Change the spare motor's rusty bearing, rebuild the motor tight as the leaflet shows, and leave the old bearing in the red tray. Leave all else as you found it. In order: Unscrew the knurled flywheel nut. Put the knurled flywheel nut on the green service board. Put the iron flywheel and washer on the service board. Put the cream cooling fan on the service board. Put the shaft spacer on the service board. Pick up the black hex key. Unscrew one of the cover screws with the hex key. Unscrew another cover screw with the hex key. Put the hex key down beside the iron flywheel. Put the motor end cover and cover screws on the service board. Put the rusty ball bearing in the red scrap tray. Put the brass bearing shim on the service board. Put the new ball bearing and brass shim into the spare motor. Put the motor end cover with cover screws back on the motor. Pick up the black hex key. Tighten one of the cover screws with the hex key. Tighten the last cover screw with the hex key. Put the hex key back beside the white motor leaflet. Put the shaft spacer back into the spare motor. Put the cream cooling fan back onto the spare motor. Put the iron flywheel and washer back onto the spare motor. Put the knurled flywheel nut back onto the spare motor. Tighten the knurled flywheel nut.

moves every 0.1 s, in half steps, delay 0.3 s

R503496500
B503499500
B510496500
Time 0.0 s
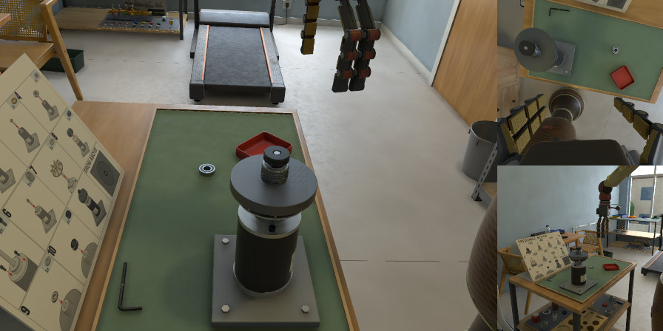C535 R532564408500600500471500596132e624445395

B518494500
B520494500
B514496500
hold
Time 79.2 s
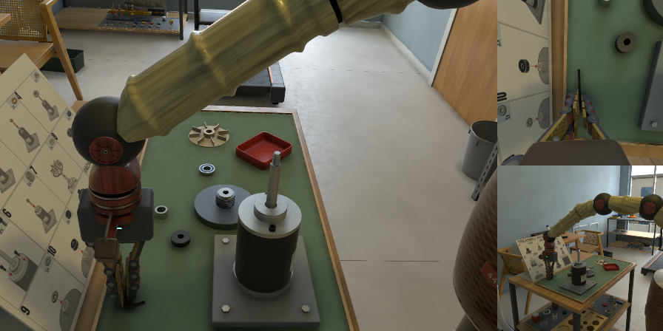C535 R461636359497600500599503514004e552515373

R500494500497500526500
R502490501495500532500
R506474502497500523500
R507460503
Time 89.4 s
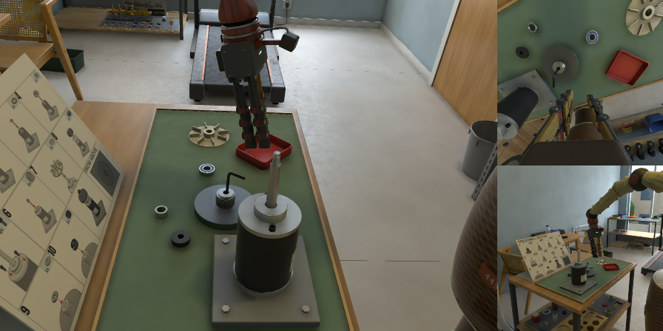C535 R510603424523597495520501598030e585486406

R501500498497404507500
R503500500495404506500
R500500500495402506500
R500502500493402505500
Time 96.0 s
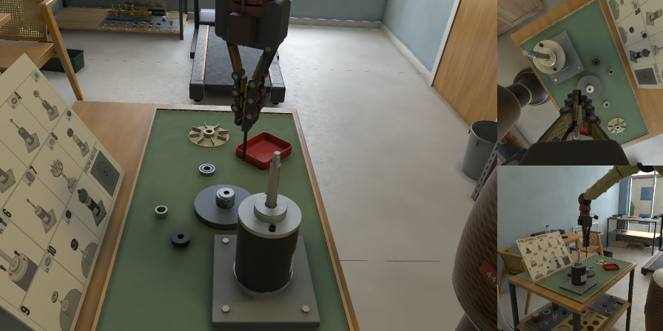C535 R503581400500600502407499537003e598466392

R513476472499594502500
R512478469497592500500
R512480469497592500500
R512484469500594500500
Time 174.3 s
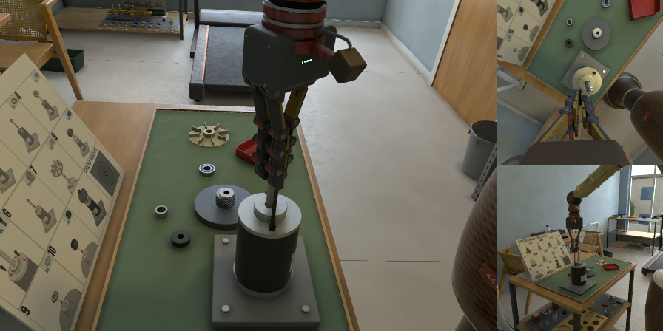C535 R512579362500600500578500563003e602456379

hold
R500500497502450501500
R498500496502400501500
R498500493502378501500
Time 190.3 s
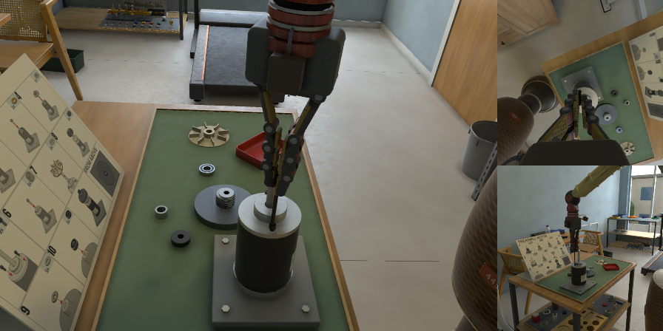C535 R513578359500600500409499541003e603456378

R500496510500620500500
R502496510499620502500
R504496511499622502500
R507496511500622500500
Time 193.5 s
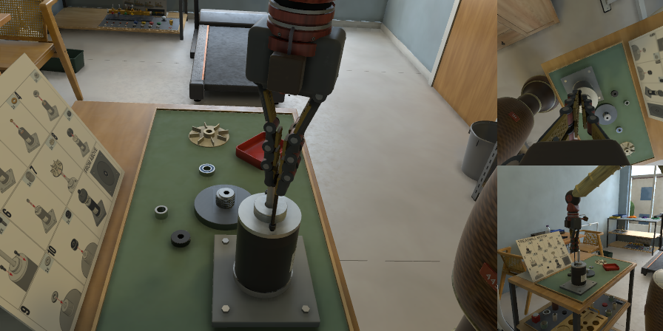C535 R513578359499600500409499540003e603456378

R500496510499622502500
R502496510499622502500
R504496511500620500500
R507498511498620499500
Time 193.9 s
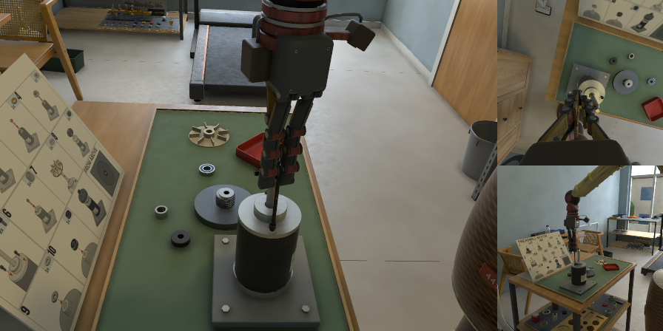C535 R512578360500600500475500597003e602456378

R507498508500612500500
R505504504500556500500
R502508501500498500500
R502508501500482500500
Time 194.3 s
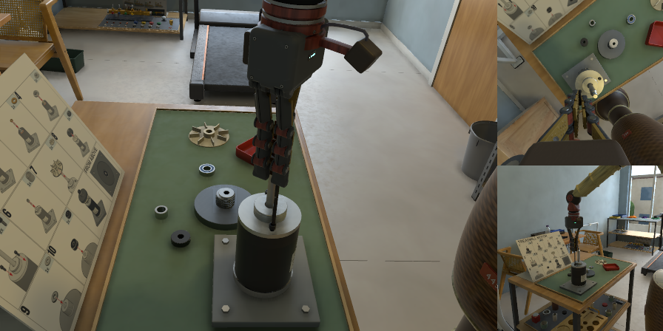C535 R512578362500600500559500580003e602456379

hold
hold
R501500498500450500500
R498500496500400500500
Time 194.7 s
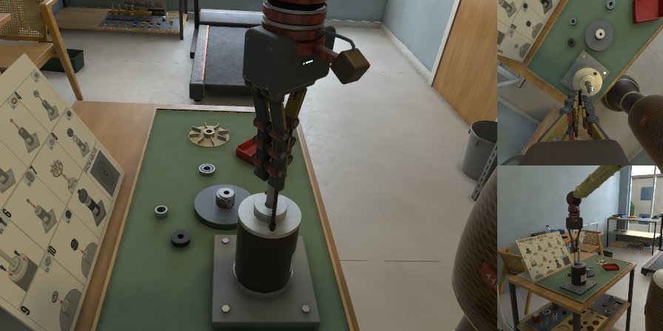C535 R512579362500600500574500567003e602456379

R498500493500378500500
R501500493500376500500
R503500493500376500500
R505500491500376500500
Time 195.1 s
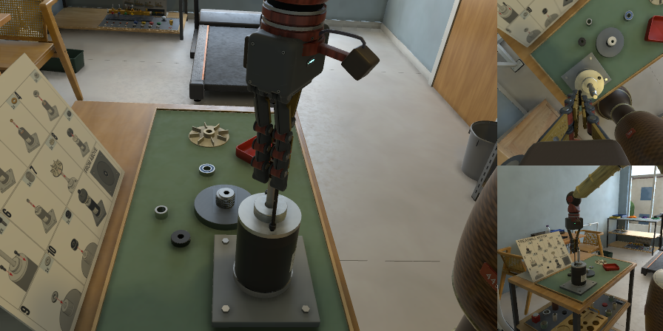C535 R512579362500600500545500589003e601456379

R506500492500376500500
R508500493500376500500
R511500496500376500500
R510500498499376502500
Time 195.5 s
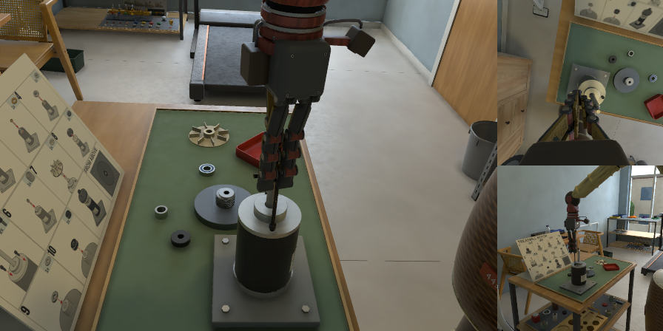C535 R512579360500600500458500591003e601457378

R510500500500376500500
R512500502500376500500
R510500503500376500500
R509498505500388500500
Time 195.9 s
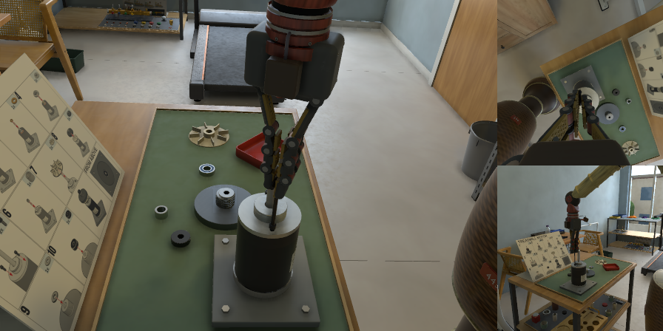C535 R513579359500600500403500523003e602456378

R506492502500444500500
R503486500499510502500
R498486499499568502500
R496490499500604500500
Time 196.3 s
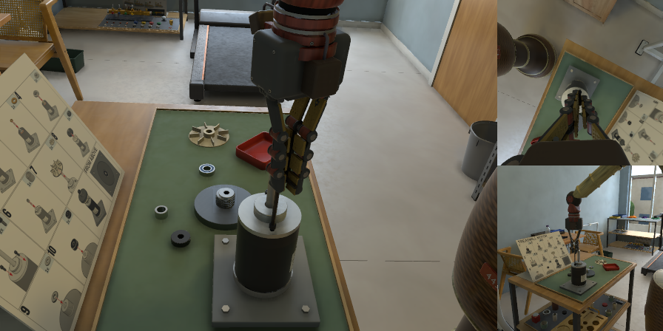C535 R515579359500600500419500441003e603455378

R493496499500618500500
R492498501500620500500
R492498504497622500500
R495496506497622500500
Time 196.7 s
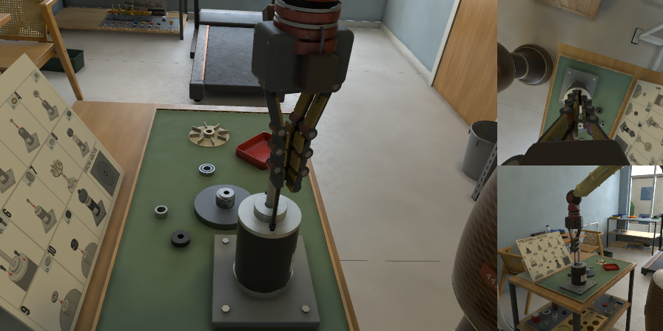C535 R515577359500600500403500475003e604455378

R497496507500622500500
R498496509500622500500
R498498509500622500500
R500498510500620500500
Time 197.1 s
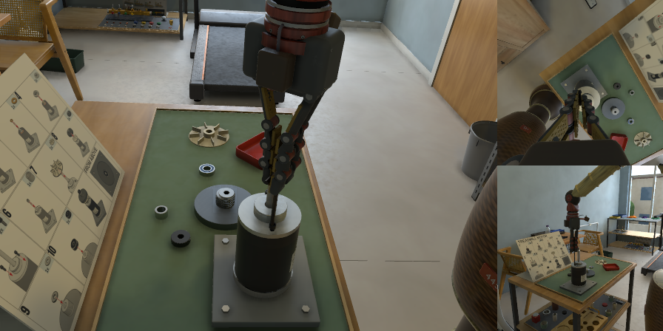C535 R512578359500600499420500560003e602456378

R501498511498620499500
R504496511499622502500
R505496509499622502500
R507498508500610500500
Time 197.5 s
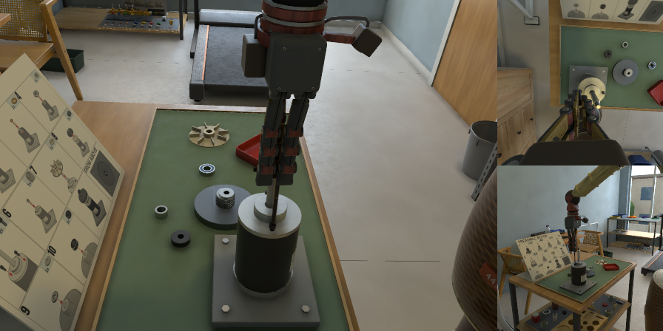C535 R512578360500600500486500599003e602456378

R506504505500556500500
R502510501500490500500
R500506497500432500500
R497502495500396500500
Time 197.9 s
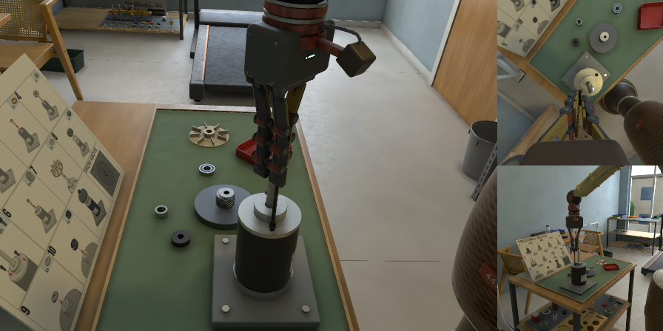C535 R512578362500600500574500567003e602456379

R498500493500382500500
R501500493500378500500
R503500493500376500500
R503500493500376500500
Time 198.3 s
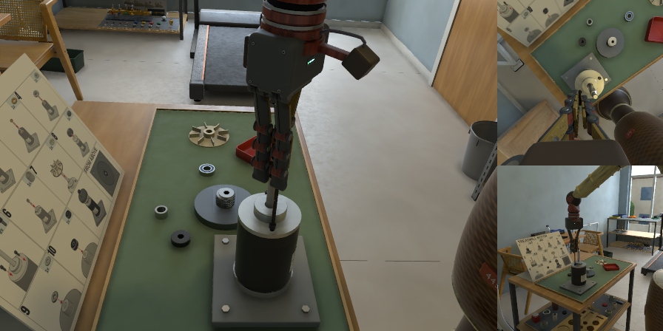C535 R512579362500600500544500590003e601456379

R506500492500378500500
R509500495500378500500
R511500496500378500500
R511500499500378500500
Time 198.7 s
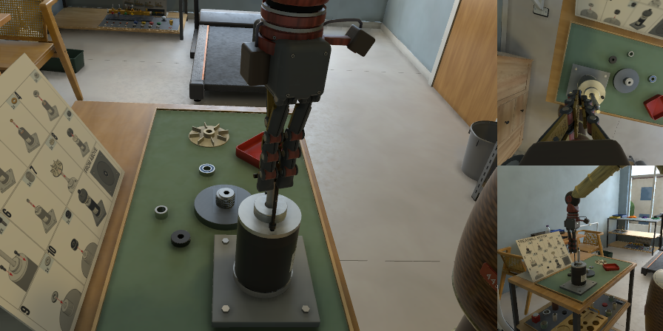C535 R512579360500600500457500590003e601457378

R511500499500376500500
R512500502500376500500
R510500503500378500500
R509498505500388500500
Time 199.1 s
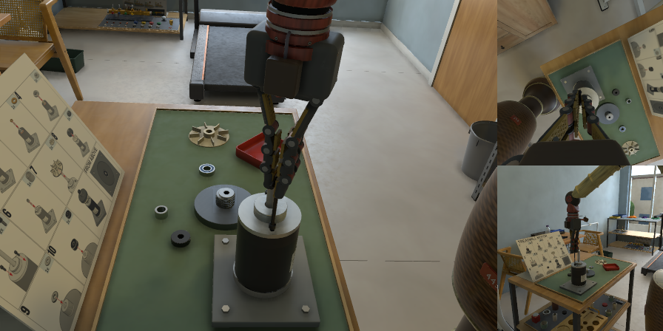C535 R513579359500600500406500534003e602456378

R506492502500444500500
R502486501500510500500
R498486499500568500500
R496492499499604502500
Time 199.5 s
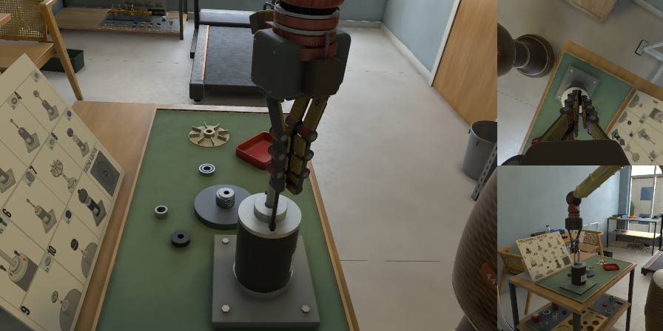C535 R515579359500600500414500448003e603455378

R493496499499620502500
R492496501500622500500
R493496505498622499500
R495498506498620499500
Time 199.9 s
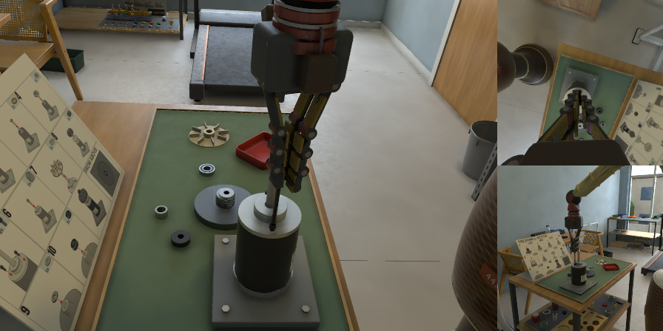C535 R515578359500600500407500464004e604455378

R497498507499620502500
R497496507500622500500
R498496509500622500500
R500498510500622500500
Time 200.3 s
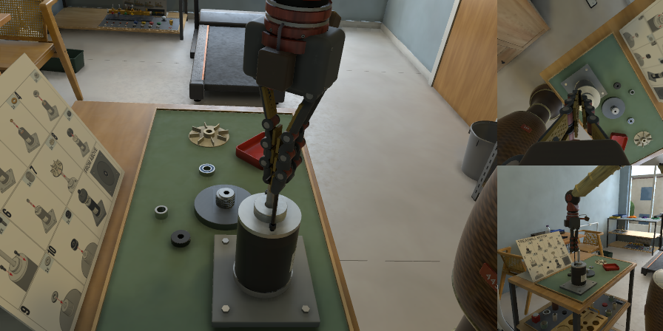C535 R513577359500600500414500551003e602456378

R501498511499622502500
R504496511499622502500
R507496511498622499500
R508498509498610499500
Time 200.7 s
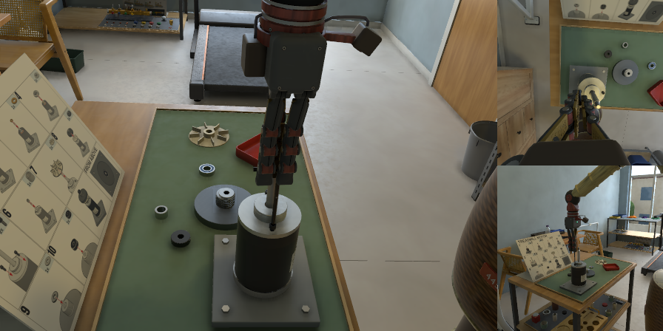C535 R512578360500600500497500600003e602456378

R503504505500554500500
R502508501500498500500
R501508498500482500500
hold
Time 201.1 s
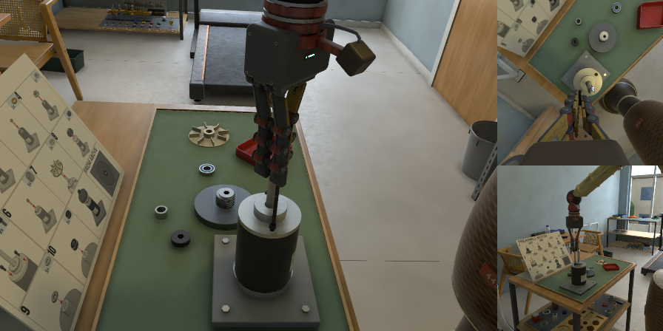C535 R512578362500600500574500567003e602456379

hold
R501500498500450500500
R498500496500400500500
R498500493500380500500
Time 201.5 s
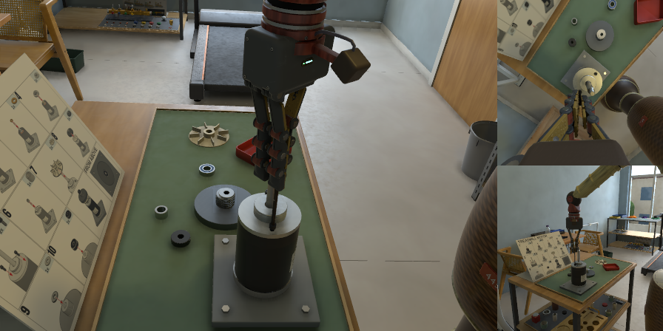C535 R512579362500600500573500569003e602456379

R501500493500378500500
R503500493500376500500
R506500492500376500500
R508500493500376500500
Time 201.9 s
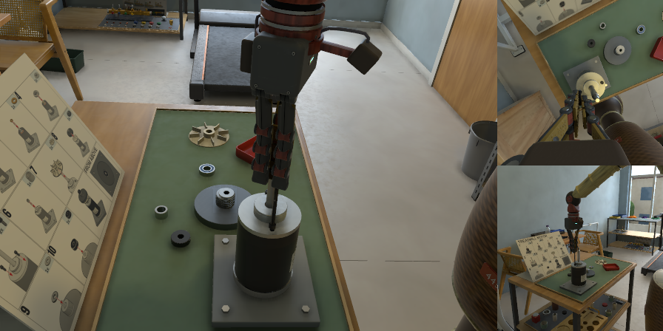C535 R512579361500600500535500594003e601457379

R508500493500376500500
R509500495500376500500
R510500498500378500500
R511500499500378500500
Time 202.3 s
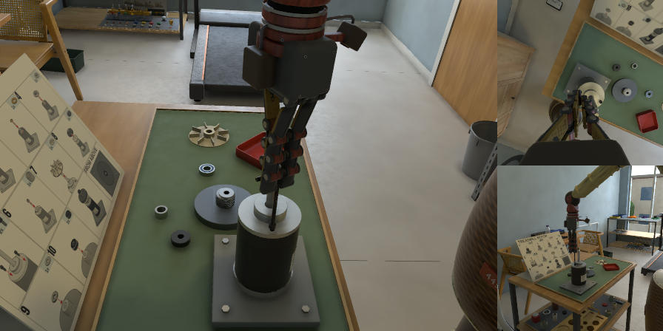C535 R512579359500600500448500586003e601456378

R512500502500376500500
R512500504500376500500
R511498506499388502500
R506492502499444502500
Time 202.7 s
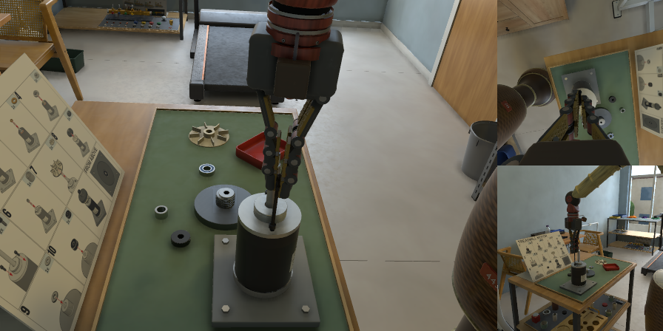C535 R513579358500600500401500513003e602456378

R502486501500510500500
R497486497500568500500
R494492498500602500500
R494496501500618500500
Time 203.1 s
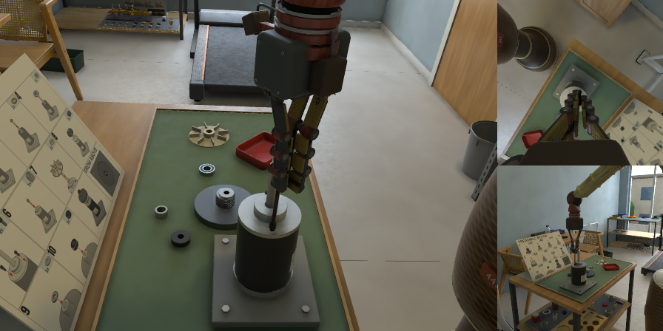C535 R515579359500600500423500437003e604455378

R493498502500622500500
R493498505497622500500
R495496506497620500500
R497496507500622500500
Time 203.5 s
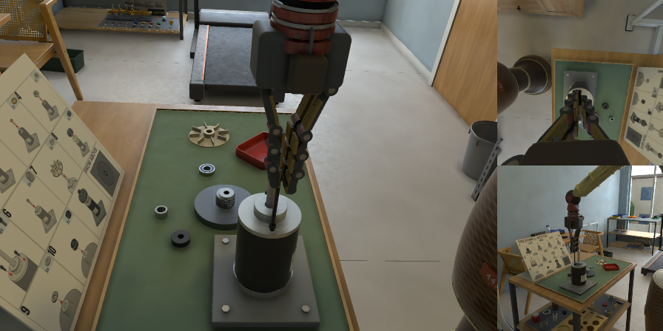C535 R514578358500600500401500486003e603455378

R497496507500622500500
R498498509500622500500
R500498510500622500500
R501498511500622500500
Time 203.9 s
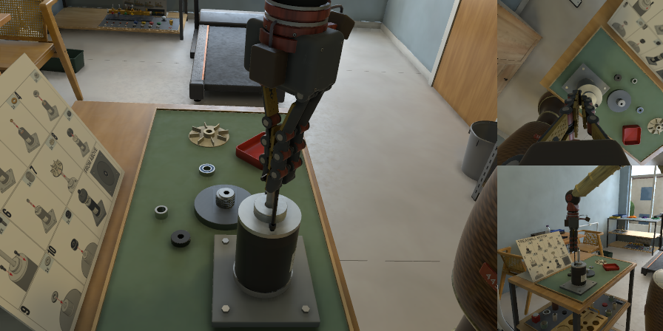C535 R512577359500600500427500568003e602456378

R504496511499620502500
R505496509499620502500
R507498508497612500500
R506504505498556499500
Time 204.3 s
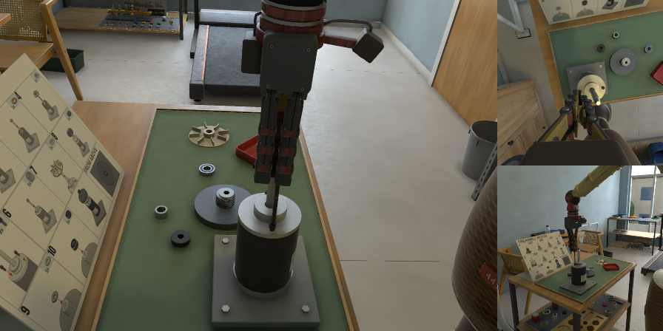C535 R512578361500600500508500600003e602456378

R502508501500490500500
R498506496502432501500
R498502493500396500500
R499500494500382500500
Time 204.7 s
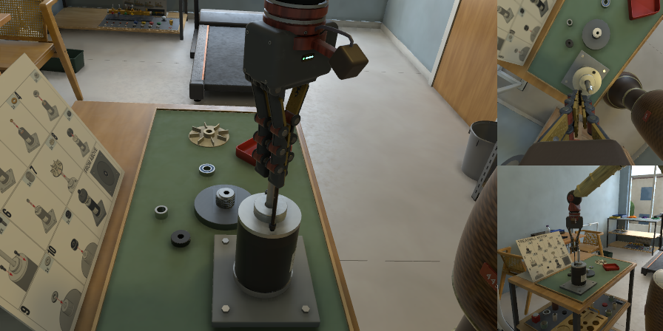C535 R512578362500600499578500563003e602456379

R501500493500378500500
R503500493500376500500
R506500492500376500500
R508500493500378500500
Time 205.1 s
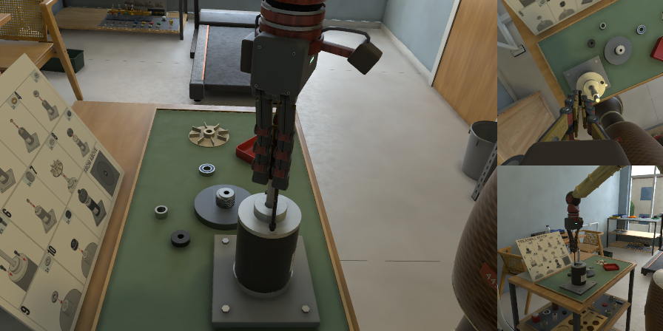C535 R512579361500600500524500597003e601456379

R508500493500378500500
R509500495500378500500
R510500498500378500500
R511500499500376500500
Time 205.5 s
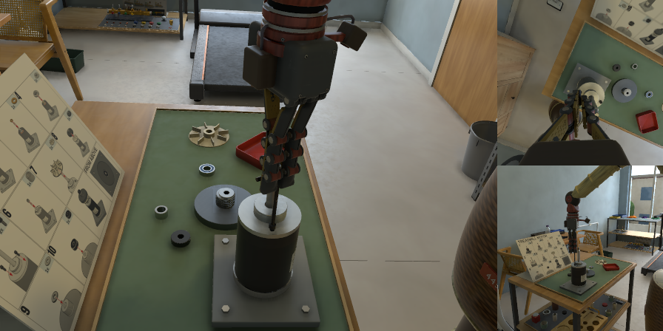C535 R512579359500600500448500585003e602456378

R512500502500376500500
R512500504500378500500
R511500506499386502500
R507500503499426502500
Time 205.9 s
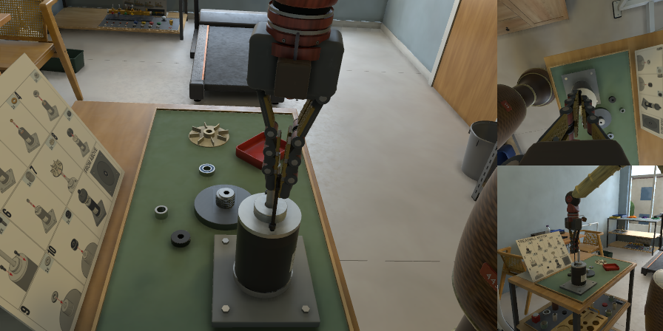C535 R513579358500600500401500513003e602456378

R503500503500472500500
hold
hold
R502472501
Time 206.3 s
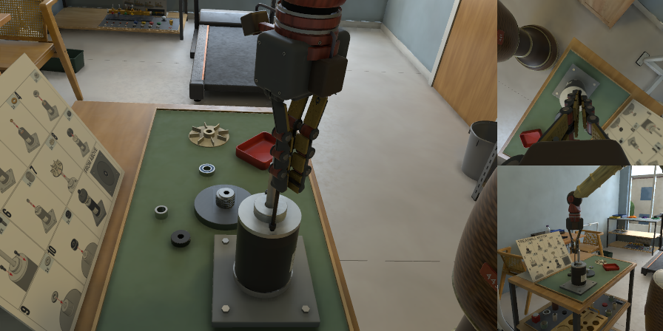C535 R515579359500600500426499432003e604455378

R499446504499502502500
R484442513499516502500
R469464529500532500500
R449486554501554498500
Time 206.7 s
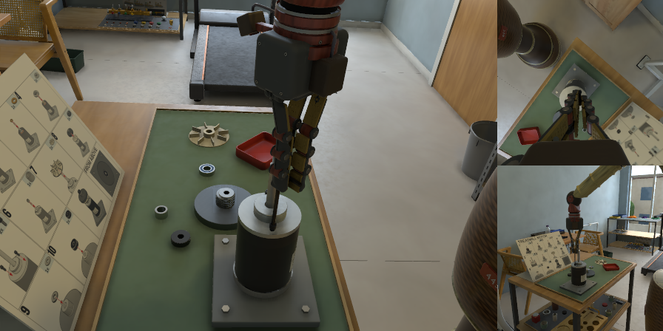C535 R515579359500600500428500431003e604455378

R444500578500572500500
R464506602500582500500
R488510619499586502500
R496526620500590503500
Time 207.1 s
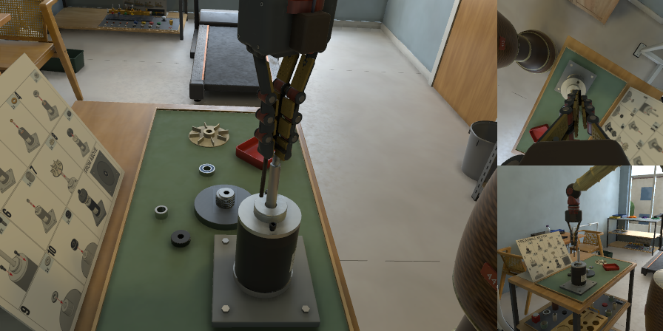C535 R509569365500600500414500449004e602455380

R489548609502592501500
R473574591503592500500
R462592575503590500500
R464592564503582500500
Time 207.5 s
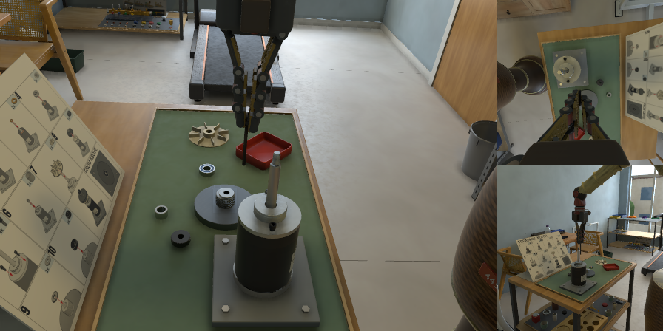C535 R503572385500600499400500501004e598457389

R472582554502570501500
R485562534500546503500
R496544515500522503500
R500520503
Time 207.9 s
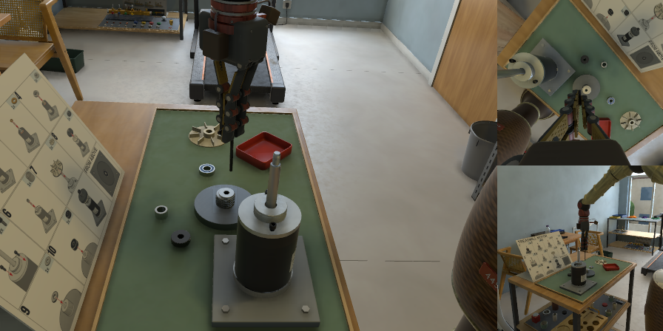C535 R497589404501600499423501563004e585467396

hold
R501498498502500501500
R503498497
hold
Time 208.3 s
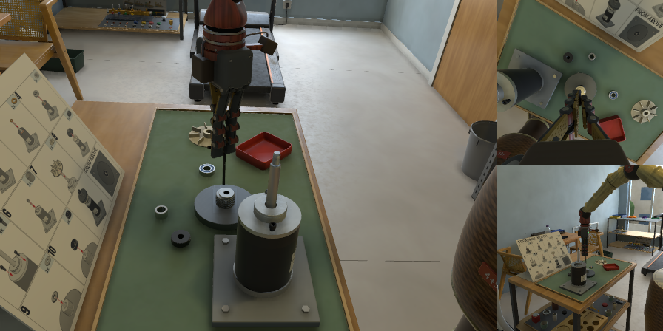C535 R493602410500600499444501583004e580473399

hold
R503496500
hold
hold
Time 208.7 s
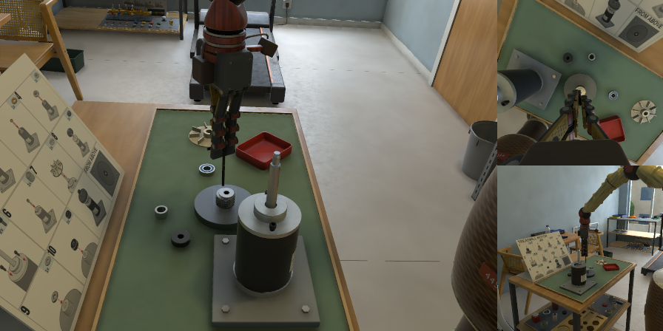C535 R493602410500600500444500583004e580473399

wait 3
R503496497
hold
R503496497
hold
hold
R509506502
R513516506
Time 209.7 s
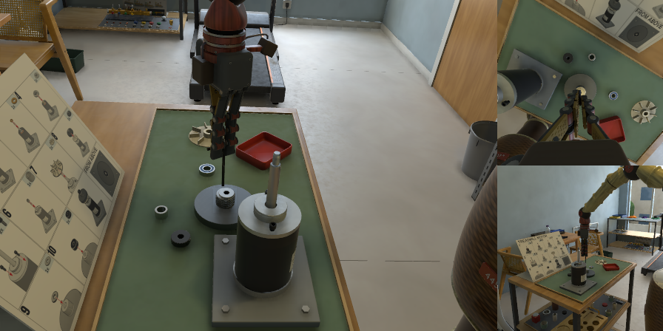C535 R493602410500600500444500583004e580473399

R512520504
R507516501
R504516498
R503514497
R501506498
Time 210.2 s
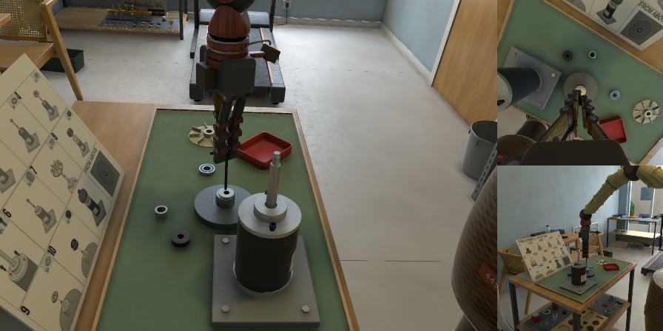C535 R494605411500600500444500583004e580474400

hold
hold
R504496498
R504498498
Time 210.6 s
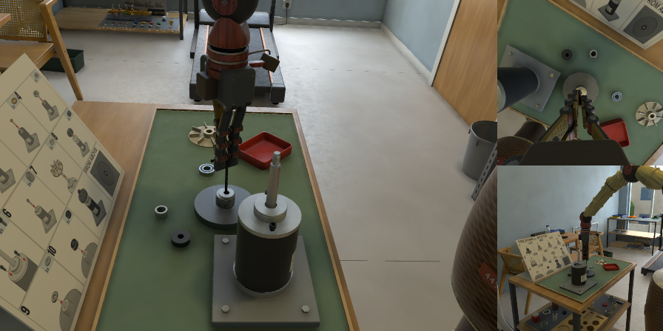C535 R495609411500600500444500583004e578476400

R501508498
R500518500
R500524500
R500526500
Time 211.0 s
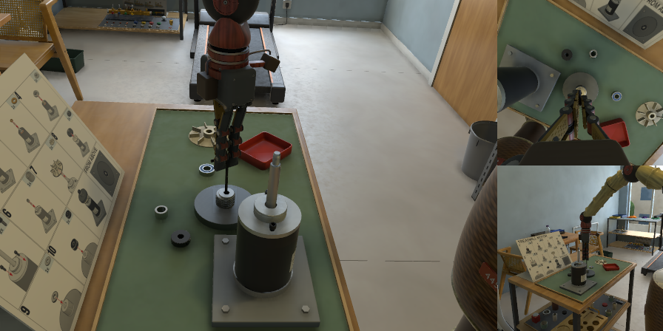C535 R495609411500600500444500583004e579476400

R501524498
R501520498
R503510497
hold
